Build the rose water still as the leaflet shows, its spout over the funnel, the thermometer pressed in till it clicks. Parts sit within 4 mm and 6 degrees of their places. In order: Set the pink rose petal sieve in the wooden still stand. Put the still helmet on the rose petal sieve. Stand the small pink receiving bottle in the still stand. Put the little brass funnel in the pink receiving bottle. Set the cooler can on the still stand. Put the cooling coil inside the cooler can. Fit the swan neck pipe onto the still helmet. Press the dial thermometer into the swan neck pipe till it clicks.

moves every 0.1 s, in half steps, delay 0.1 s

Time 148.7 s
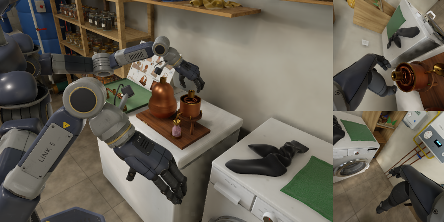C532 R496600334504600503596497471096t515488623i521606624m504606625r487607622l472604602e424604307 L531613486523590537413502549055t515489624i524418625m506418626r490460566l479461560e428595501

hold
hold
hold
Li499499500m500501499
Lt500505501i498493502m499511496
Lt500514501i495484501m499526481
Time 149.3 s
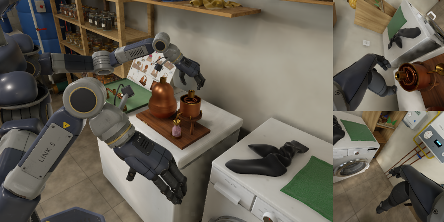C532 R496600334504600503596497471096t515488623i521606624m504606625r487607622l472604602e424604307 L531612486523590537413502549055t515489624i524418625m506419625r490460566l479461560e428594500

Lt500520499i494480499m499533463
Lt500518498i494485497m500525460
Li495492498m501511473
Lm501503486
hold
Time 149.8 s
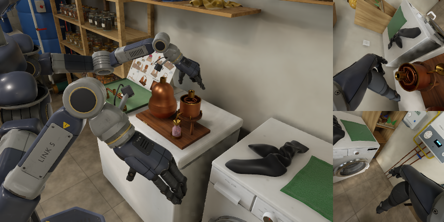C532 R496600334504600503596497471096t515488623i521606624m504606625r487607622l472604602e424604307 L531612486523590537413502549071t515512623i516394624m506456579r490460566l479461560e428594500

Li500499500m500500496
hold
hold
hold
L485492508500498500500t500487502i500508502
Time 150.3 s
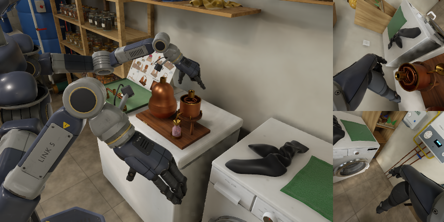C532 R496600334504600503596497471096t515488623i521606624m504606625r487607622l472604602e424604307 L531612486523590537413502549072t515512623i515394624m506456574r490460566l479461560e428594500

L468484517500494500500t500483502i500516502
L449476531500490500500i500516501
L431472542500488500500t500490500i500511500
L418474551499484502500t500491500i500510500
L409480555501482503500t500489500i500511500e456516560
